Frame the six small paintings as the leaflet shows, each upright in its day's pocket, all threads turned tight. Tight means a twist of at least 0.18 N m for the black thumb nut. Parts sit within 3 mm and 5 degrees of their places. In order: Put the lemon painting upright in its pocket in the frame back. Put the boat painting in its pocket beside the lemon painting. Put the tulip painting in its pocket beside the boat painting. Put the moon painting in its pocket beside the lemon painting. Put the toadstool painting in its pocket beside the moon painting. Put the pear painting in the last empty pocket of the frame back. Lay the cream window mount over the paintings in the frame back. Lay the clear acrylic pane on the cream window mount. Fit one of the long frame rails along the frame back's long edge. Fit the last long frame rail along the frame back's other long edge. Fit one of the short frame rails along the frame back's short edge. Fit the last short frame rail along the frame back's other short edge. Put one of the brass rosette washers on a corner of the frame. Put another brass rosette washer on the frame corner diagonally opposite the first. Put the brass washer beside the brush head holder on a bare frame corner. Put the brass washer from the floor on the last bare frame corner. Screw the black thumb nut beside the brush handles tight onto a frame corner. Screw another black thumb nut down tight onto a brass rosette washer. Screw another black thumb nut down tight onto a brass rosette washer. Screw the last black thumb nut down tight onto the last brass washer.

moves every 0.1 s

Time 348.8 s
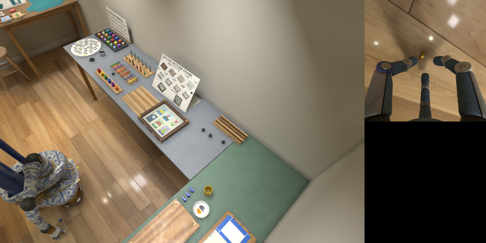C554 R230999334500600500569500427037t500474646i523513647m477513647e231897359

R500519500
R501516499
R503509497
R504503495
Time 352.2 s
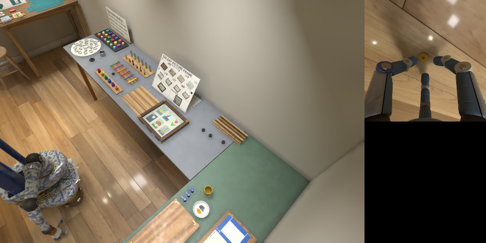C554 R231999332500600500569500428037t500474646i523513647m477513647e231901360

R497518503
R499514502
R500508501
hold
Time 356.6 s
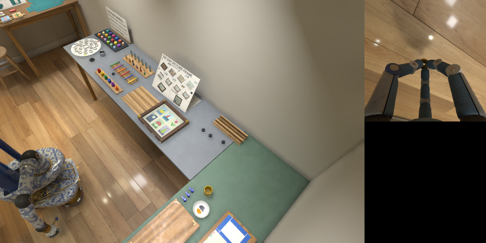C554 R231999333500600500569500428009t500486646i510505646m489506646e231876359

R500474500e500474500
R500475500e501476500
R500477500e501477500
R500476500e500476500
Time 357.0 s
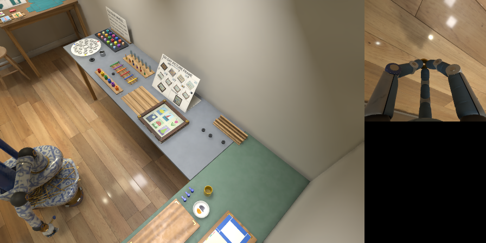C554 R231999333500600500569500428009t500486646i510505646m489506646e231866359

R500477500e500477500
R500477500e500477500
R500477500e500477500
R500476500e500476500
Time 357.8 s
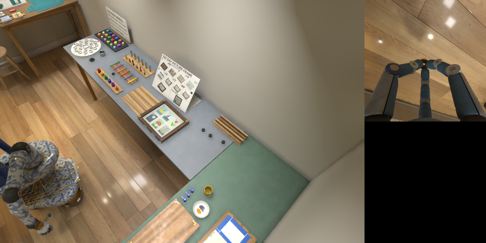C554 R231985333500600500569500428009t500486646i510505646m489506646e231846359

R500477500e500477500
R500477500e500477500
R500476500e500476500
R500475500e500475500
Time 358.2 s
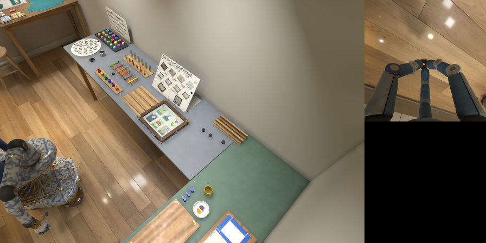C554 R231975333500600500569500428009t500486646i510505646m489506646e231836359

R500476500e500476500
R500476500e500476500
R500476500e500476500
R500476500e500476500
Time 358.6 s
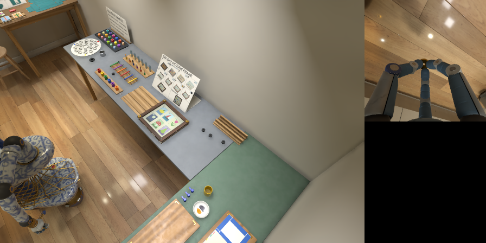C554 R231965333500600500569500428009t500486646i510505646m489506646e231826359

R500477500e500477500
R500476500e500476500
R500477500e500477500
R500476500e501477500
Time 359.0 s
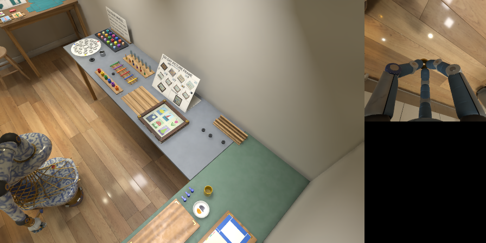C554 R231955333500600500569500428009t500486646i510505646m489506646e231816359

R500477500e501477500
R500476500e500476500
R500476500e500476500
R500475500e499475499
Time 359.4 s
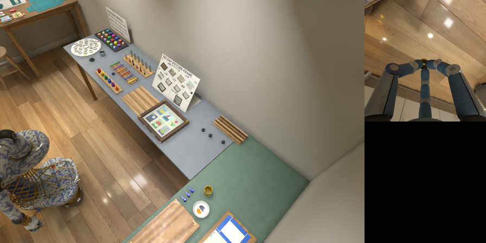C554 R231945333500600500569500428009t500486646i510505646m489506646e231806359

R500476500e500476500
R500477500e500477500
R501479500e501480500
R500482500e500482500
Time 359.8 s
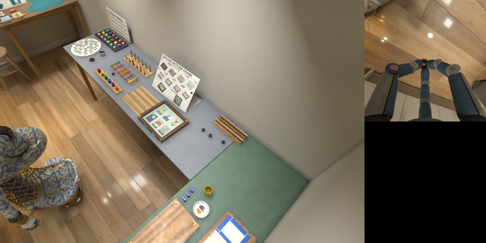C554 R231937333500600500569500428009t500486646i510505646m489506646e231797359

R500486500e500486500
R500489500e500489500
R500491500e501491500
hold
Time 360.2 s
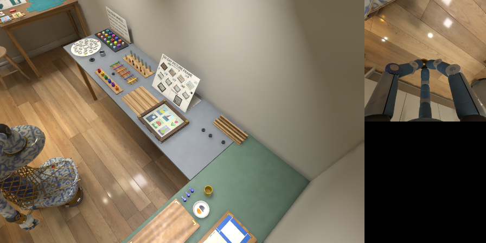C554 R231931333500600500569500428009t500486646i510505646m489506646e231792359

hold
hold
hold
hold
R500497501e500497500
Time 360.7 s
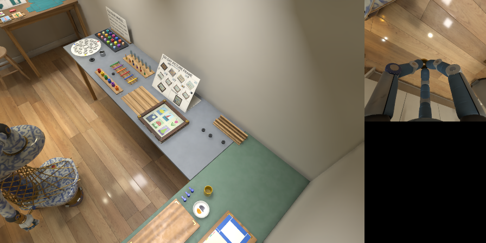C554 R231931333500600500569500428009t500486646i510505646m489506646e231792359

R500492501e500493500
R500485500e499485500
R500478500e499478500
R500472500e500473500
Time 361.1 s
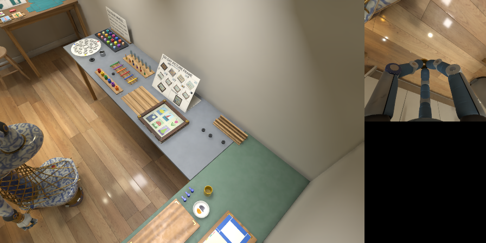C554 R231925333500600500569500428009t500486646i510505646m489506646e231786359

R500475500e500475500
R500477500e500477500
R500477500e500477500
R500475500e500475500
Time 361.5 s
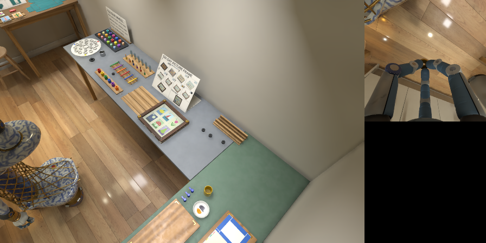C554 R231914333500600500569500428009t500486646i510505646m489506646e231775359

R500476500e500476500
R500476500e500476500
R500479500e501480500
R500485500e500485500
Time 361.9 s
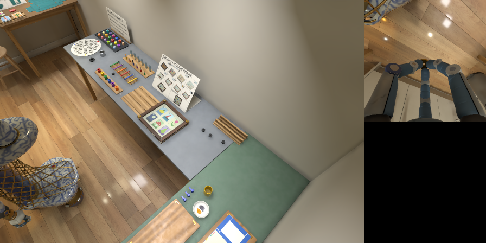C554 R231904333500600500569500428009t500486646i510505646m489506646e231765359

R500493500e500492500
hold
hold
hold
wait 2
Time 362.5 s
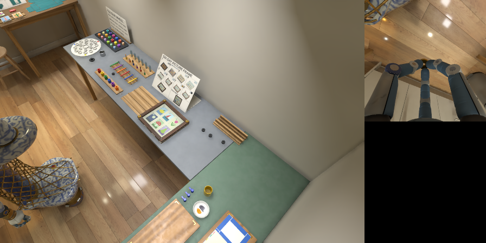C554 R231903333500600500569500428009t500486646i510505646m489506646e231764359

B502499500
B507498500
B513497500
B518495500
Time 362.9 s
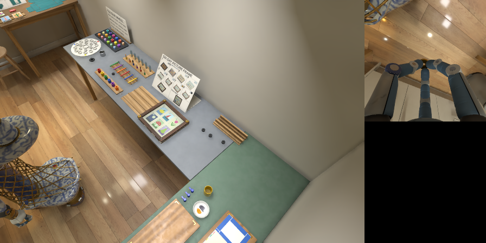C554 R234903334500600500569500428009t500486646i510505646m489506646e234764360

B523493500
B528492500
B533491501
B537490501
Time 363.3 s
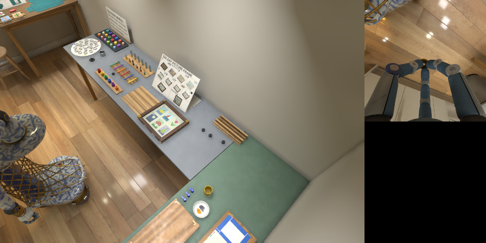C554 R246903338500600500570500428009t500486646i510505646m489506646e245764364

B541489500
B545487500
B549486500
B552486501
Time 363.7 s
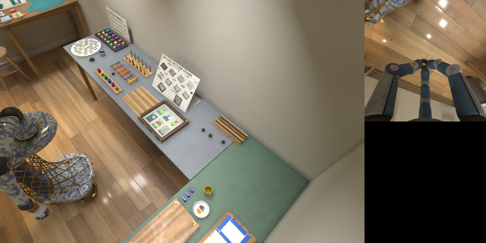C554 R265903344500600500570500428009t500486646i510505646m489506646e263764370

B554485501
B555484501
B557484500
B558484500
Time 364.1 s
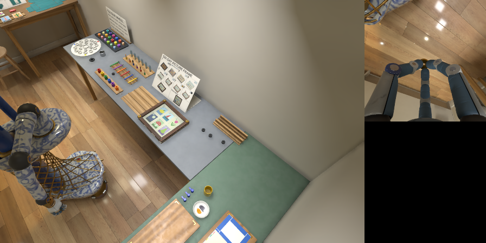C554 R289903352500600500570500428009t500486646i510505646m489506646e286764377

B559484500
B558484501
B558484501
B557484501
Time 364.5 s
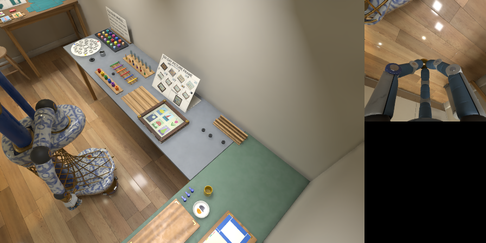C554 R313903360500600500570500428009t500486646i510505646m489506646e310764385

B555484500
B553485500
B550486500
B547487501
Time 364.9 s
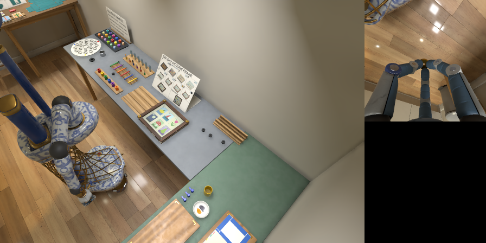C554 R335903367500600500570500428009t500486646i510505646m489506646e333764393

B544488501
B540489500
B535490500
B531491500
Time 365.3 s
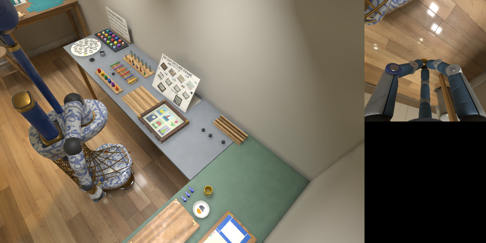C554 R351903373500600500570500429009t500486646i510505646m489506646e349764398

B526493500
B521494500
B516496501
B510497500
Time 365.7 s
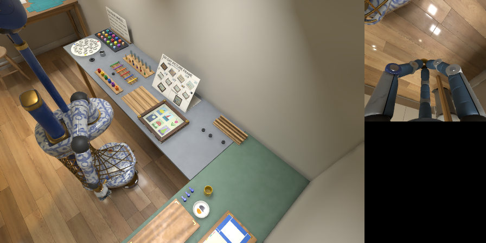C554 R359903375500600500570500429009t500486646i510505646m489506646e359764401

B505499500
hold
hold
R507493506500494500500
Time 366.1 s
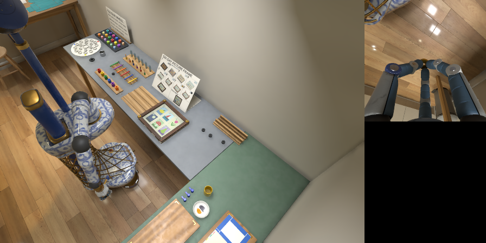C554 R360903376500600500570500429009t500486646i510505646m489506646e360764402

R515486512500487500500
R525478518500480500500
R531473523500475500500
R535469527500471500500
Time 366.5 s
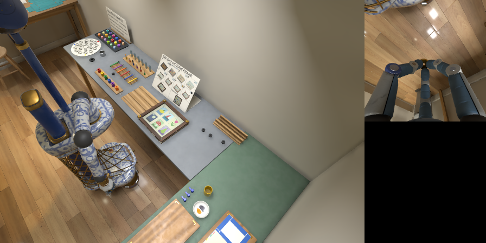C554 R369895383500600499586500449009t500486646i510505646m489506646e365754404

R537468528500469500500
R537467528501469500500
R537468528501469500500
R537468529501469500500
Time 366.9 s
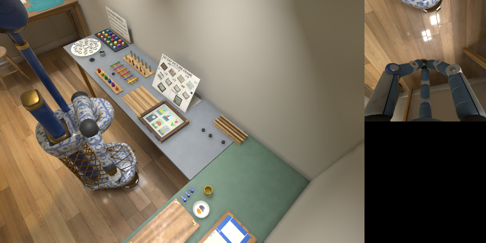C554 R384881394500600499600500492009t500486646i510505646m489506646e376740412

R538469529500469500500
R538469528500470500500
R538469528500470500500
R537469528501469500500
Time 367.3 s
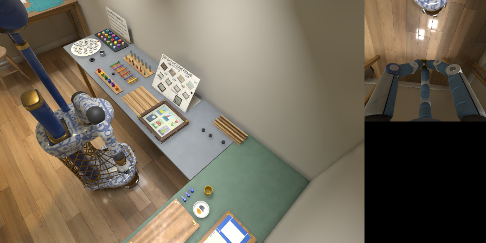C554 R400868407500600499593500536009t500486646i510505646m489506646e386728424

R537469529501469501500
R538469529500469500500
R538469529500469500500
R538469529501470500500
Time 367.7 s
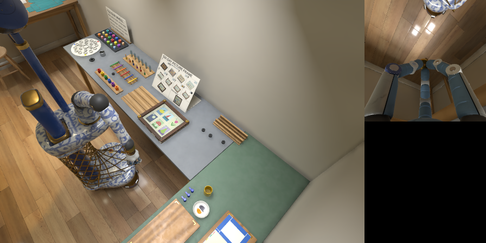C554 R417853420500600499564501577009t500486646i510505646m489506646e391718437

R538469529501470500500e505483525
R538470529500469500500
R539470529500469500500
R538470529501469500500
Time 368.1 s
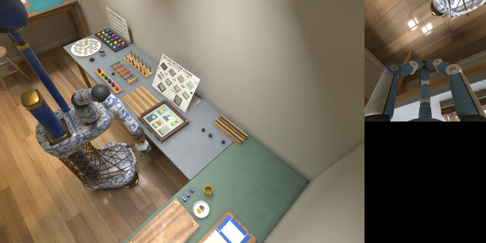C554 R434841433500600499524501597009t500486646i510505646m489506646e392711447

R538470529501469500500
R538470529501470499500
R539470529500470499500
R538471528500470500500
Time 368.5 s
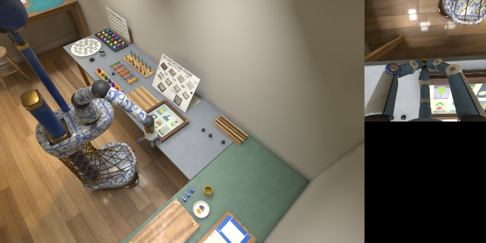C554 R449828445500600499480501598009t500486646i510505646m489506646e393708452

R536473527501471500500
R530478523501476500500
R523483518500482499500
R514492511500489499500
